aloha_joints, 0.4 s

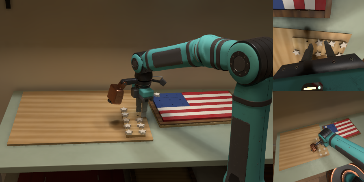R joints -43 1 114 0 65 -82, 480 391 64, 1 0 -100, -81 -58 -1, 38. Camera -910 201 823, 89 14 -43, 17 -98 5
[-0.751, 0.010, 1.984, -0.003, 1.140, -1.439, 0.34]

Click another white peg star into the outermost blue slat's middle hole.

[-0.752, 0.015, 1.998, 0.002, 1.122, -1.441, 0.34]
